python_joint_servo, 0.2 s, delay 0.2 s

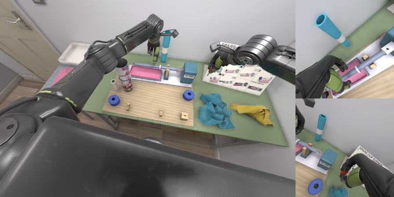R joints 87 52 -89 110 55 -68 66, 533 -199 994, 1 5 -100, 100 -2 1, 8, tips 15 36 124, 23 59 125, 6 60 124, -10 43 56, -22 41 51. L joints 72 10 -65 47 54 -84 36, 618 104 903, -42 -1 -91, -91 -7 42, 34, tips 15 -22 124, 24 -71 125, 6 -71 125, -10 -41 63, -22 -40 57. Torso joints 450. Base. Head 14 62. Camera 87 15 1399, 46 12 -88, 25 -97 0
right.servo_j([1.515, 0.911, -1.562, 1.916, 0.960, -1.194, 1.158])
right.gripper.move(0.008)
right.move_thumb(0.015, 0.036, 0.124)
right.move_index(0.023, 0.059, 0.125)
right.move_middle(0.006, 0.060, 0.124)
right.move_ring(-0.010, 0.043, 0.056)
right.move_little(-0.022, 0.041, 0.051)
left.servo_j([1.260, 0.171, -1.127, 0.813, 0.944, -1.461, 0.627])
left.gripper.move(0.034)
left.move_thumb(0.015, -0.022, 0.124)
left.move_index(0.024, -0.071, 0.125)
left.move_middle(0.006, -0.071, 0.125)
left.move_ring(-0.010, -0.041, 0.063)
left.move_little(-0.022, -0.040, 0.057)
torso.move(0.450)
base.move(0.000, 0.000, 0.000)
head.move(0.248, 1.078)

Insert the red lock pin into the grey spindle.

right.gripper.move(0.000)
right.move_thumb(0.015, 0.047, 0.120)
right.move_index(0.022, 0.052, 0.122)
right.move_middle(0.006, 0.053, 0.122)
right.move_ring(-0.010, 0.043, 0.055)
right.move_little(-0.021, 0.041, 0.051)
left.servo_j([1.267, 0.173, -1.124, 0.817, 0.947, -1.473, 0.626])
left.move_index(0.024, -0.072, 0.125)
left.move_middle(0.006, -0.072, 0.126)
left.move_ring(-0.010, -0.041, 0.066)
left.move_little(-0.022, -0.040, 0.058)
head.move(0.248, 1.076)
